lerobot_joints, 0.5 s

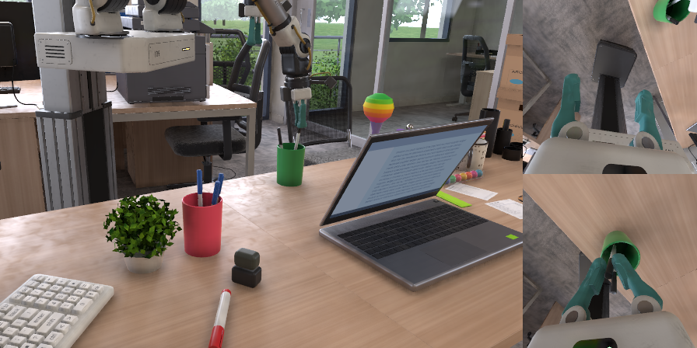R joints 0 61 28 88 -48 36 29, 511 -13 912, 13 1 -99, 41 -91 4, 7. L joints -19 2 -8 132 0 47 11, 351 121 1106, 0 0 -100, 0 -100 0, 72. Torso joints 771. Camera 651 -1212 1171, -19 93 -32, 98 21 3
{"right_j1.pos": 0.3, "right_j2.pos": 61.4, "right_j3.pos": 28.4, "right_j4.pos": 88.0, "right_j5.pos": -48.2, "right_j6.pos": 35.6, "right_j7.pos": 28.9, "right_grip.pos": 10, "left_j1.pos": -18.9, "left_j2.pos": 1.7, "left_j3.pos": -7.6, "left_j4.pos": 131.6, "left_j5.pos": 0.2, "left_j6.pos": 46.7, "left_j7.pos": 11.1, "left_grip.pos": 100, "t1.pos": 770.5}

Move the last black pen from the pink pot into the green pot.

{"right_j1.pos": -0.5, "right_j2.pos": 65.5, "right_j3.pos": 27.3, "right_j4.pos": 86.2, "right_j5.pos": -51.2, "right_j6.pos": 33.0, "right_j7.pos": 31.4, "right_grip.pos": 39, "left_j1.pos": -18.9, "left_j2.pos": 1.7, "left_j3.pos": -7.6, "left_j4.pos": 131.6, "left_j5.pos": 0.2, "left_j6.pos": 46.7, "left_j7.pos": 11.1, "left_grip.pos": 100, "t1.pos": 770.4}
